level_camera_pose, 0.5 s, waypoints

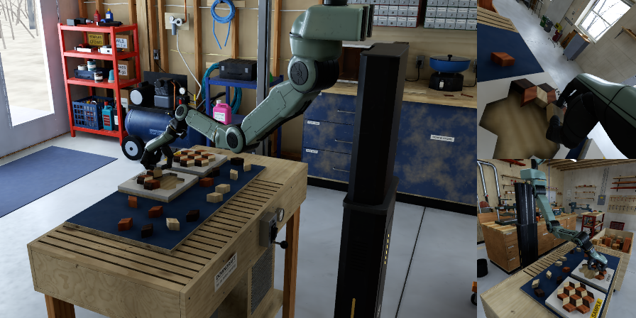R -327 756 1858, -1 100 0, -100 -1 -7, 13, tips 22 34 129, 23 78 131, 8 54 76, -13 51 67. Base. Camera 827, 0 36 93, 100 0 0
R418689714499600500400499493013t500500500i500500500m500500500r500500500 B500500500

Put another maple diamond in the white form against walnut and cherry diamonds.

R418692714499600500400499493000t500507497i501493497m500499501r500499500
